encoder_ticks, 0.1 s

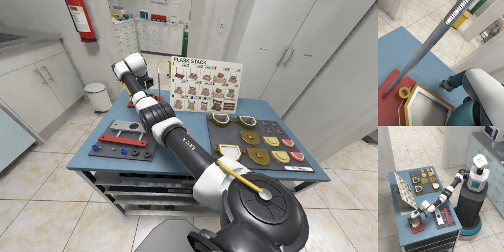R joints 83 14 29 -18 -74 34, 726 -455 924, -2 -3 -100, 69 -72 1, 96, tips 15 -10 123, 23 99 126, 7 103 125, -10 40 66, -21 39 59. Torso joints 225. Base. Head -51 38. Camera 120 -71 1324, 40 -61 -69, -76 -63 11
2994,2205,2382,1840,1211,2430,96,15,-10,123,23,99,126,7,103,125,-10,40,66,-21,39,59,225,0,0,2048,1472,2480

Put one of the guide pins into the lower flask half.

2993,2206,2384,1841,1210,2429,96,15,-10,123,24,103,124,7,103,125,-10,40,65,-21,40,59,225,0,0,2048,1472,2480
